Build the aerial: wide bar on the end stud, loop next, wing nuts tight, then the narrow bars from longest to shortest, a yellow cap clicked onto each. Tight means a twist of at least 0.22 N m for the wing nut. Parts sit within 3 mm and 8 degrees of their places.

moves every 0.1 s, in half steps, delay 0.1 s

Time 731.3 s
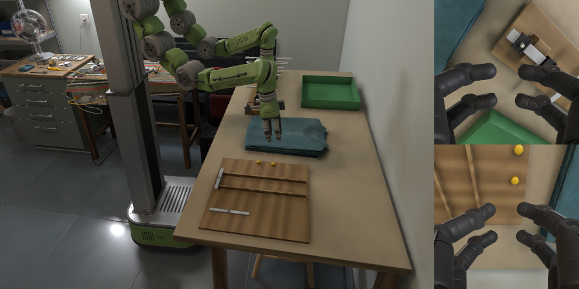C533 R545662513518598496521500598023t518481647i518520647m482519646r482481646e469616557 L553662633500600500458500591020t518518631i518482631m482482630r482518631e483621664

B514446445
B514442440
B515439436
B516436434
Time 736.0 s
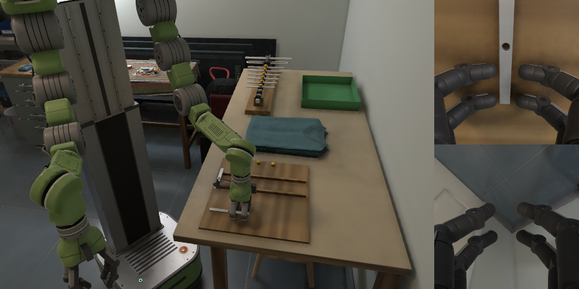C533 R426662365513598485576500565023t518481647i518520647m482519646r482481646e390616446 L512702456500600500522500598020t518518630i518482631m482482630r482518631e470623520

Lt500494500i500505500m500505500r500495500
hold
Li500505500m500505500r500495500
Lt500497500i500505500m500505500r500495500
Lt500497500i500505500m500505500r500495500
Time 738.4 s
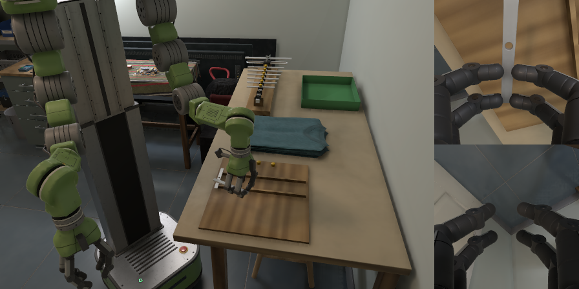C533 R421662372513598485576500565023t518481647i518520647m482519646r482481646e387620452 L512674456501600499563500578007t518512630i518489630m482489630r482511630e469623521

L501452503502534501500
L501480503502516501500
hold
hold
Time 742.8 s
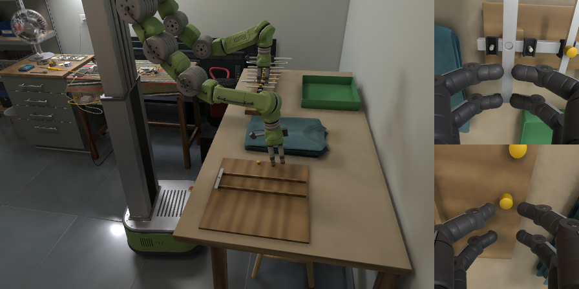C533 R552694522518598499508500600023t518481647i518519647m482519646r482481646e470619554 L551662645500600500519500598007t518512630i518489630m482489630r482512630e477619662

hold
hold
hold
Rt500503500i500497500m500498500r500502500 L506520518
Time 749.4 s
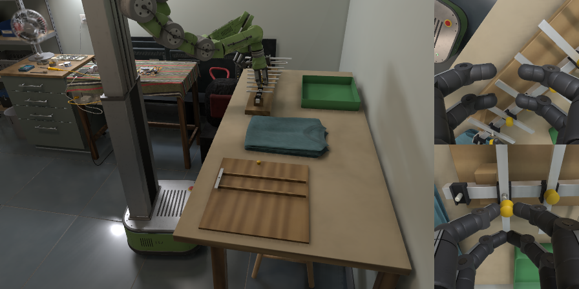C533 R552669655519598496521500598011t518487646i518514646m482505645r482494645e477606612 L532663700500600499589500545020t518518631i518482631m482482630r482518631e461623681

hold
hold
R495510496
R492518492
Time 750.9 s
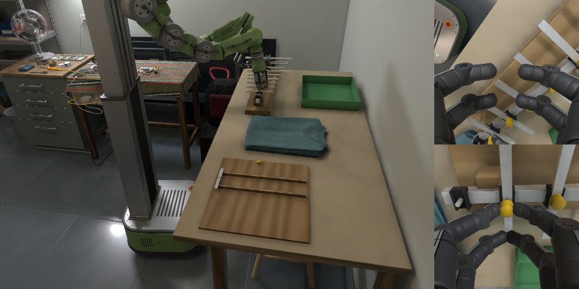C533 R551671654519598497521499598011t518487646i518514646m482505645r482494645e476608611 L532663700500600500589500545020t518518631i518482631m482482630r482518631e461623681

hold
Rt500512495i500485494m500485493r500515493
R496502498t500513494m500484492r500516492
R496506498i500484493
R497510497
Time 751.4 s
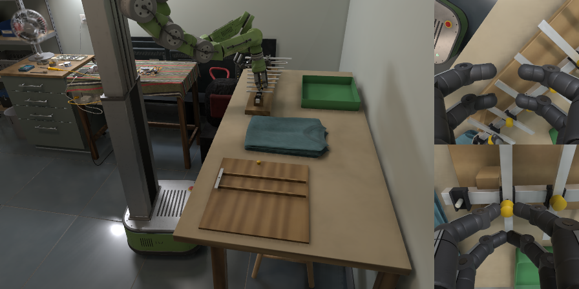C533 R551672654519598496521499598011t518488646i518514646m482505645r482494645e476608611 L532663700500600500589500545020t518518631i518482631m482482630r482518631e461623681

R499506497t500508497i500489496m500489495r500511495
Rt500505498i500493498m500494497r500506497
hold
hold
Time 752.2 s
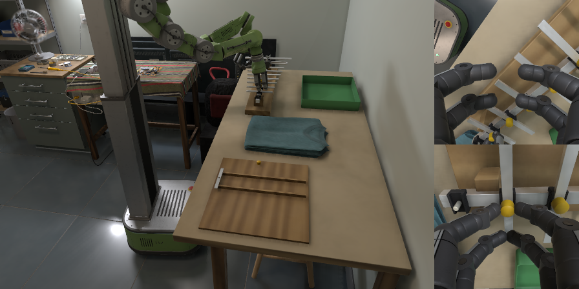C533 R551673654519598497521499598013t518487647i518516647m482506646r482493646e476608611 L532663700500600500589500545020t518518631i518482631m482482630r482518631e461623681

Rt500498499i500502499m500502499r500498499
Rt500497500i500503500m500503500r500497500
R499498497t500495500i500506500m500511500r500490500
Rt500497500i500504500r500490501
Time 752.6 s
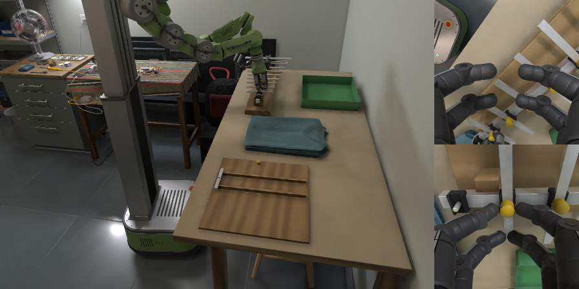C533 R551674654519598496521499598017t518484646i518518647m482508646r482491646e476608611 L532663700499600500589500545020t518518631i518482631m482482630r482518631e461623681

Rt500498500i500501500m500509501
hold
R496496498i500498500r500498500
R496492498
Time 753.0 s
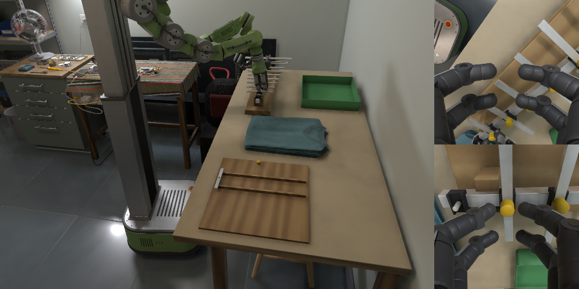C533 R551674654519598496521499598023t518481646i518520647m482519647r482482646e476608611 L532663700500600500589500545020t518518631i518482631m482482630r482518631e461623681

R497484497
R497474497
R498474490498502499500
R497484475
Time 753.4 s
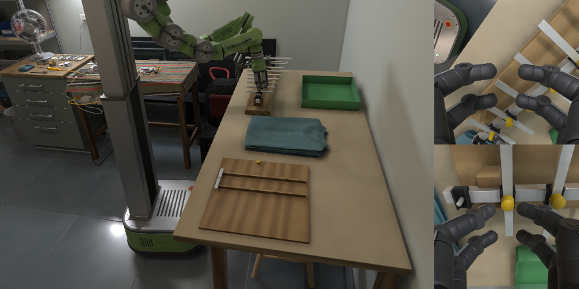C533 R551671654519598497521499598022t518481646i518519647m482519647r482481646e476608611 L532663700499600500589500545020t518518631i518482631m482482630r482518631e461623681

R497498471499500502500
R497506481
R499508493
R496510498
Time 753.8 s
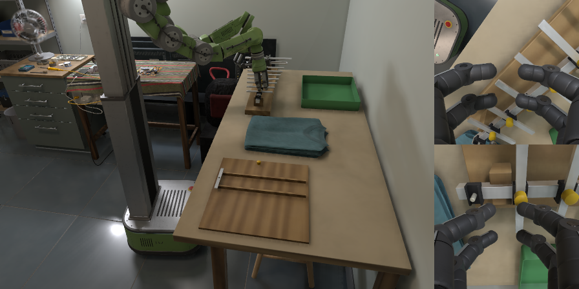C533 R551670650518598496521500598022t518481646i518519647m482519647r482481646e475609609 L532663700500600500589500545020t518518631i518482631m482482630r482518631e461623681

R496510498
R496514498
R497514497i500502501
R496514494i500504502 L499498497
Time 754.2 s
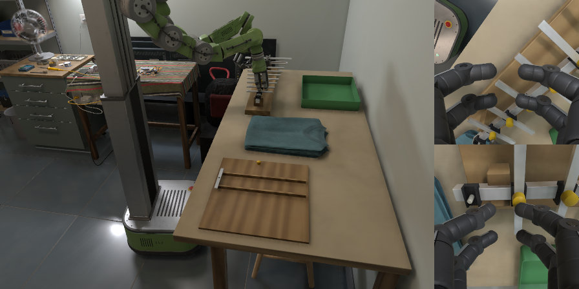C533 R551671650519598496521500598020t518481646i518517645m482519647r482481646e475609609 L532663700500600500589500545020t518518631i518482631m482482630r482518631e461623681

hold
Ri500505503
hold
R494502489i500505503
R492484477i500506503
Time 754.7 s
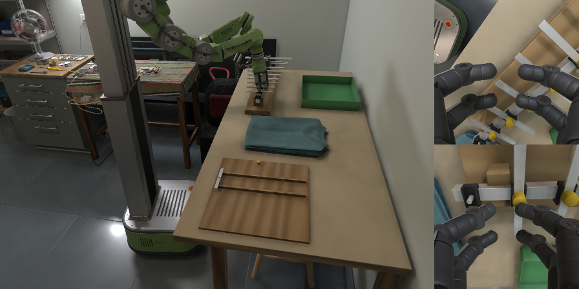C533 R551671650518598497521499598020t518481646i518517645m482519647r482481646e475609609 L532663700500600500589500545020t518518631i518482631m482482630r482518631e461623681

R487476447498496499500i500505503 L498498484
R485478407498492499500i500500501 L494496458500502500500
R476488375498490499500i500497499 L488496424500506500500
R474490364500488500500 L484496392500508500500
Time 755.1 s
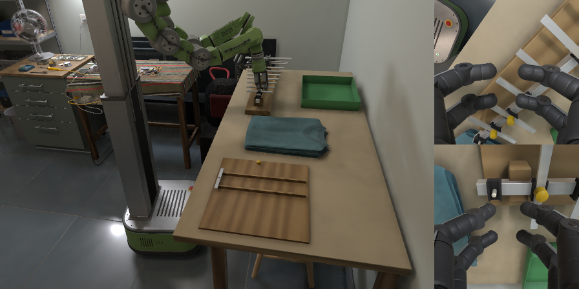C533 R550668643518598497519500598026t518481646i518523648m482519647r482481646e471615603 L533663698499600500589501545020t518518631i518482631m482482630r482518631e460623680

R473492363500488500500 L483496374501508498500
R476492364497490501500i500499499e477520462 L484498368500508500500e482492464
R475494366497490501500e467524445 L484500368497508501500
R477494367497488501500 L485500370497510501500
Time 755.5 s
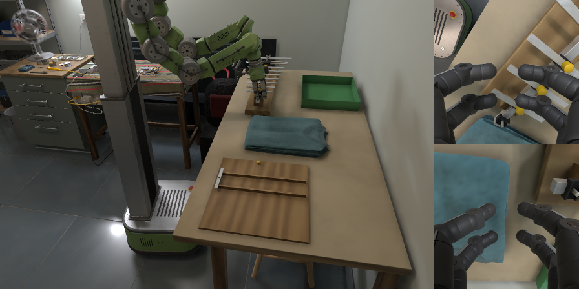C533 R544666613519598498511500599023t518481646i518520647m482519647r482481646e462623588 L529662672500600501592500540020t518518631i518482631m482482630r482518631e456623673

R475496366497488501500 L484502368498510499500
R476490364498490499500 L484498366498508499500
R474492364500490500500 L484498368498508499500
R476492364499488502500 L484498368498508499500
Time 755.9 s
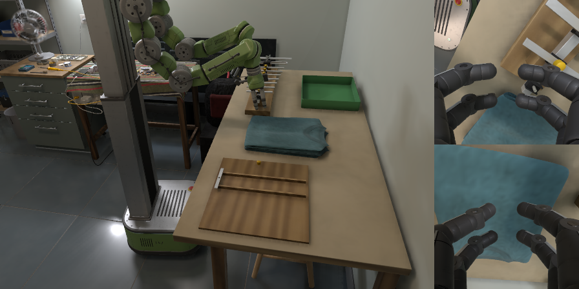C533 R540664585519598500502500600023t518481646i518520647m482519647r482481646e455627578 L527662645500600501594500534020t518518631i518482631m482482630r482518631e456623665

R477492367497488501500 L484498368498510499500
R478492372497490501500 L485498368497510501500
R479494389497492501500 L485498370497508501500
R483494415498492499500 L486498373498508499500
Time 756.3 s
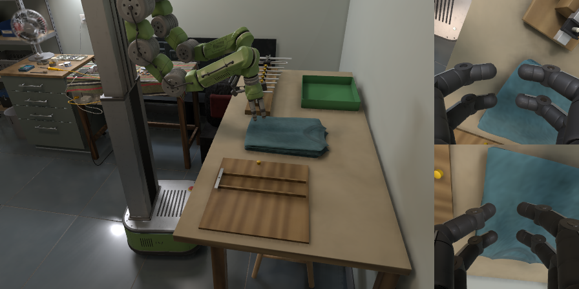C533 R536663561519598501495500600023t518481646i518520647m482519647r482481646e452627570 L524662621500600501596500528020t518518631i518482631m482482630r482518631e460622655

R489496448 L487496391498508499500
R494496478 L489496417496506498500
L492496451
L497498481
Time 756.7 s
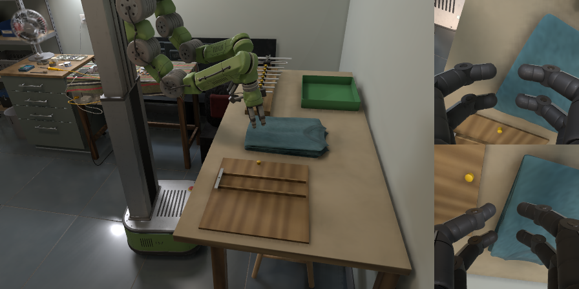C533 R533663545519598502491500600023t518481646i518520647m482519647r482481646e451626566 L521662594500600501597500523020t518518631i518482631m482482630r482518631e464618643

hold
hold
hold
hold
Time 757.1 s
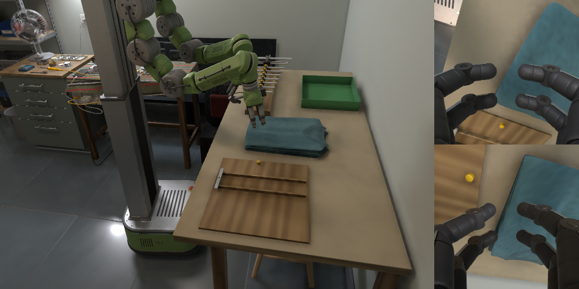C533 R533662546519598501491500600023t518481646i518520647m482519647r482481646e451626566 L521662592500600500597500522020t518518631i518482631m482482630r482518631e465618642

hold
R498498504
hold
hold
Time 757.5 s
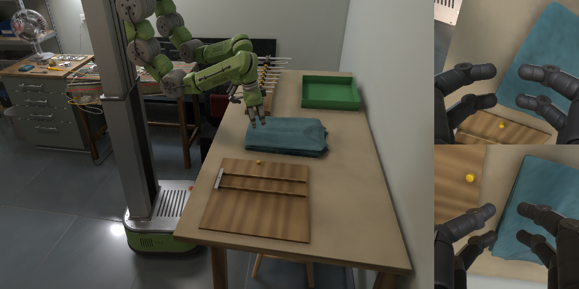C533 R533662546519598502491500600023t518481646i518520647m482519647r482481646e451626566 L521662592500600500597500522020t518518631i518482631m482482630r482518631e465618642

hold
hold
L497498501
B501494493
B503484480
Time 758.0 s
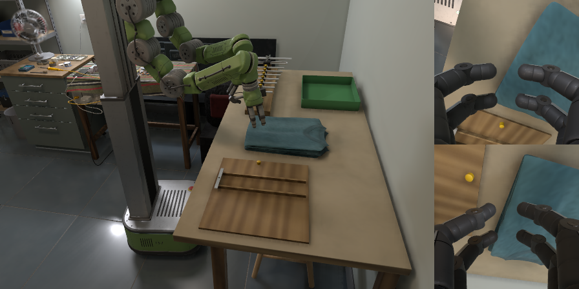C533 R533662546519598501491500600023t518481646i518520647m482519647r482481646e451626566 L521662592500600500597500522020t518518631i518482631m482482630r482518631e465618642

B505471465
B507461452
B508452442
B508446435
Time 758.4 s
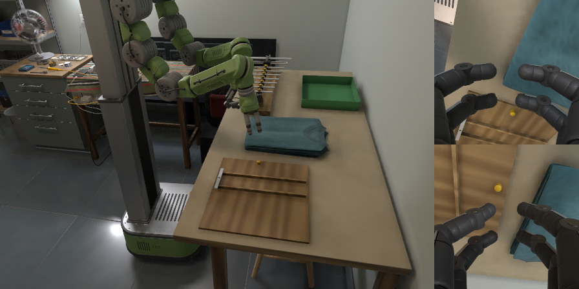C533 R529662531519598499498501600023t518481646i518520647m482519647r482481646e447626552 L519662578500600499599500516020t518518631i518482631m482482630r482518631e467618626

B508443431
B508443430
B508446433
B507452441
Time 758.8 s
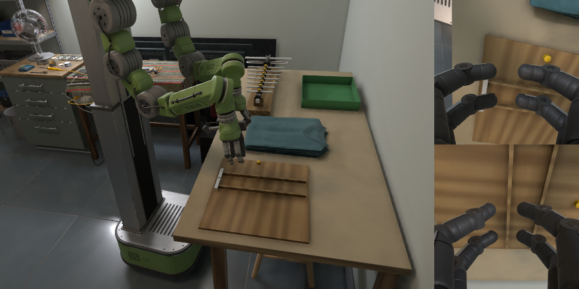C533 R507663480519598496519500598023t518481646i518520647m482519647r482481646e433626523 L507663527500600500600500494020t518518631i518482631m482482630r482518631e467618592

B506460451
B505470463
B503482477
hold
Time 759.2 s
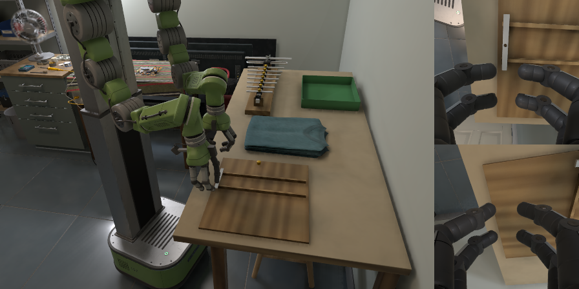C533 R485663449518598494533500594023t518481646i518520647m482519647r482481646e419626503 L492662496500600500598500480020t518518631i518482631m482482630r482518631e463618566

R502496510
hold
hold
hold
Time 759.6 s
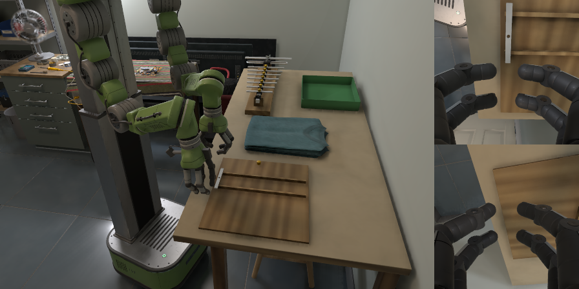C533 R483662448518598493535501594023t518481646i518520647m482519647r482481646e417626501 L491662495500600500598500478020t518518631i518482631m482482630r482518631e462618564

hold
hold
hold
hold
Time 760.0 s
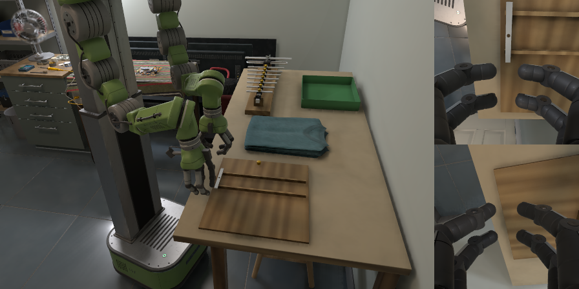C533 R483663447518598493535500594023t518481646i518520647m482519647r482481646e417626501 L491662493500600500598500478020t518518631i518482631m482482630r482518631e462618563

hold
Re504510495 L499520502e502516496
L500546496
L499574491
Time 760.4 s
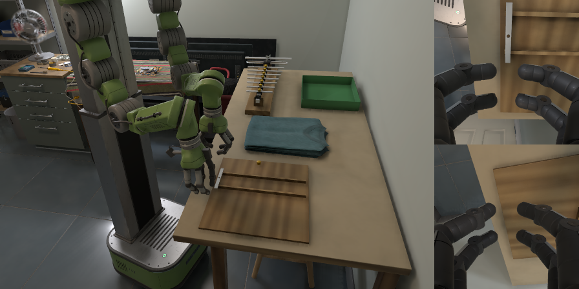C533 R483662447518598493535501594023t518481646i518520647m482519647r482481646e418627501 L491664494500600500598500478020t518518631i518482631m482482630r482518631e462619563

L500588489
L499604493
L500604494
L502590496
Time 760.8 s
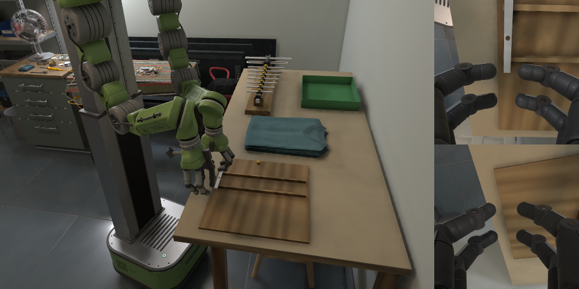C533 R483663447518598493535500594023t518481646i518520647m482519647r482481646e418628500 L491682491500600501598500478020t518518631i518482631m482482630r482518631e462623563

L500570500
L499550502
L497534501
L497516501
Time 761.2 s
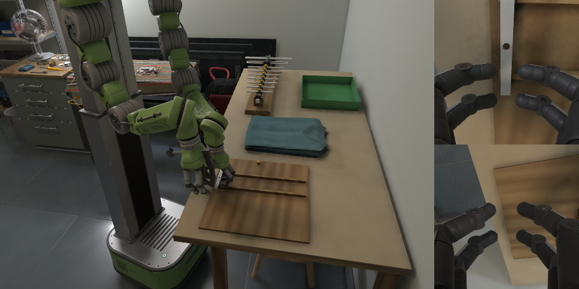C533 R483663447518598493535500594023t518481646i518520647m482519647r482481646e418628501 L491697491500600501598500478020t518518631i518482631m482482630r482518631e463623561

hold
hold
hold
R486498486500506500500 Lt500496500i500503500m500502500r500497500
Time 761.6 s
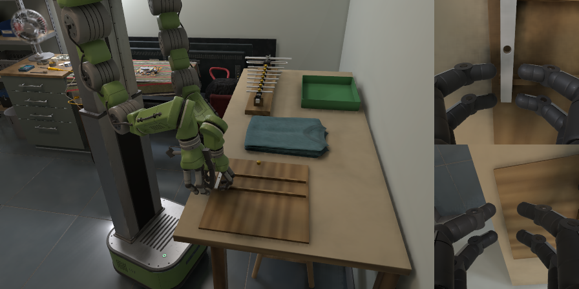C533 R483663447518598493535500594023t518481646i518520647m482519647r482481646e418628501 L491699490500600500598500478020t518518631i518482631m482482630r482518631e462623561

R471498466500512500500 Lt500494500i500505500m500504500r500495500
R455498447500518500500 Lr500495500
R448498437500520500500 Lt500496500i500505500m500504501r500495500
R454496444500520500500 Lt500497500i500505500m500504500r500495500
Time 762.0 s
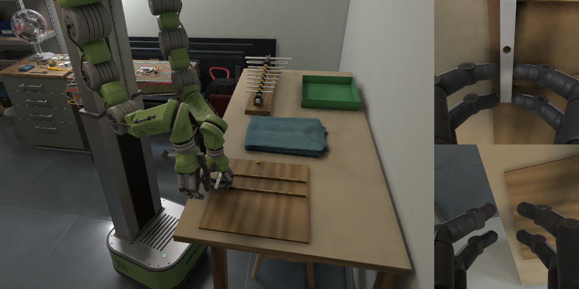C533 R478662441518598492541500591023t518481646i518520647m482519647r482481646e417627498 L491699491500600500598500478012t518513631i518486631m482485630r482514631e462623561

R465496459499514502500 Lt500502500i500501500m500505500r500495500
R482496482499508502500 Lt500500498i500503498m500502498r500498498
R493496495 L500494504t500497497i500507496m500507496r500493496
L502470505500498500500t500492495i500511493m500511493r500489492
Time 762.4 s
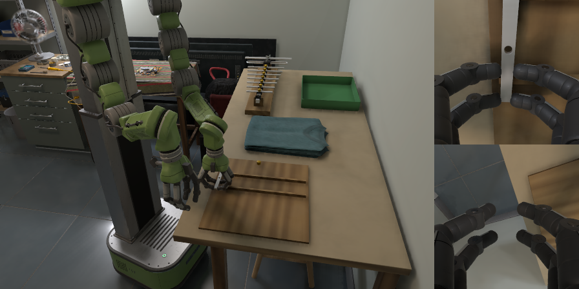C533 R470662431516598491551500586023t518481646i518520647m482519647r482481646e416627495 L491699490500600500598500478010t518514631i518487631m482487631r482512631e462623561

L510444508500492500500i500511494r500488493
L539430527500472500500m500511494
L572428550500450500500
L597430564500434500500t500494497
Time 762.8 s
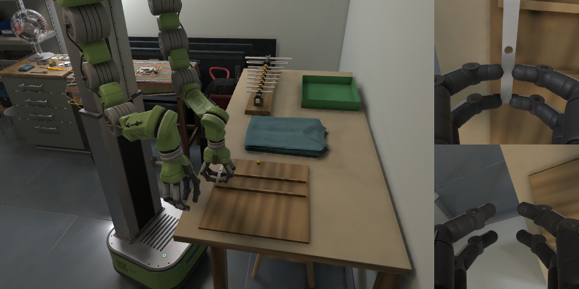C533 R470662431516598491551500586023t518481646i518520647m482519647r482481646e416626495 L493692491500600499598500482007t518512629i518489630m482488630r482511630e463624564

L604432567502428501500
L605434570502426501500
L606434568502426501500
L603436569502428501500
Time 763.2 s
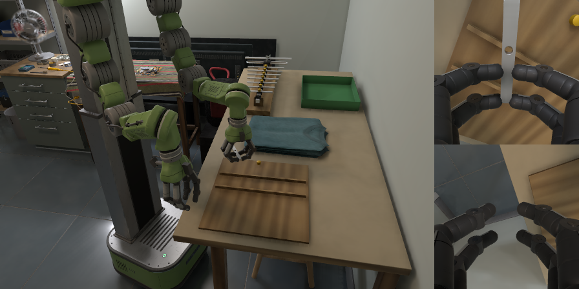C533 R470662431516598491551500586023t518481646i518520647m482519647r482481646e416626495 L515676505500600499594500534007t518512630i518489630m482488630r482511630e471623569

L599438565502432501500
L579450555503444499500
L556464538503460499500
L528480520501480498500
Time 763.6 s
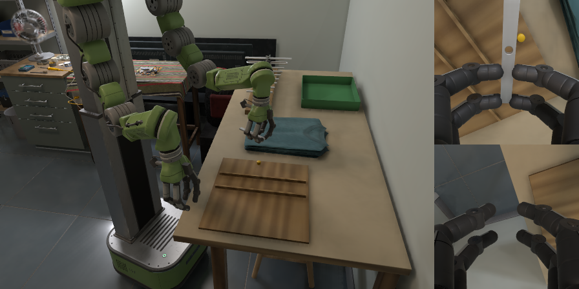C533 R470662431516598491551500586023t518481646i518520647m482519647r482481646e416626495 L534665518500600500568500573007t518512630i518489630m482488630r482511630e480619571

L510492508500492500500
L498498504
hold
B500500501
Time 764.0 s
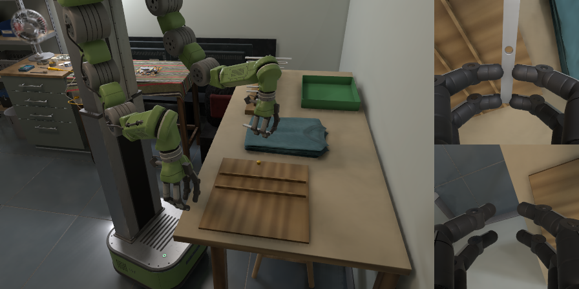C533 R470662431516598490551500586023t518481646i518520647m482519647r482481646e416626495 L538662520500600500561500579007t518512630i518489630m482488630r482511630e483618571

B499506508
B496517522
B493530538
B490540552
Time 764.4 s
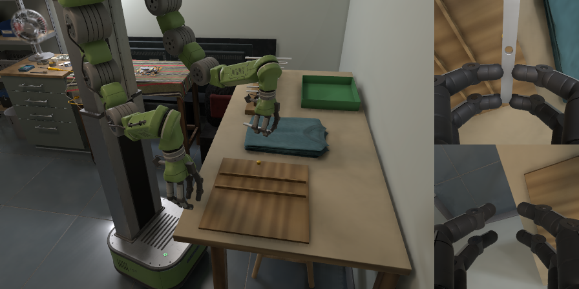C533 R474663434517598492549499587023t518481646i518520647m482519647r482481646e419626498 L540662525500600501559499581007t518512630i518489630m482488630r482511630e483618576

B487548563
B485554570
B484557574
B485556573
